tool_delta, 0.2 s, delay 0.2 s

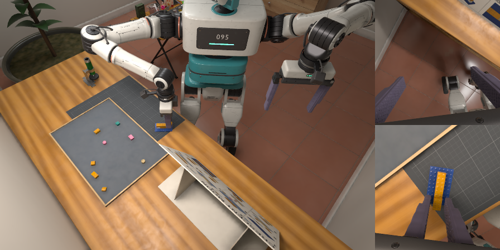R -86 828 639, 0 100 0, -2 0 100, 27. L 329 566 502, 0 100 0, -100 0 7, 128. Base. Camera 1665, 0 80 60, 100 0 0

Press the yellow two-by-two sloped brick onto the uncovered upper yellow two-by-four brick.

R500500478 L500500500 B500500500
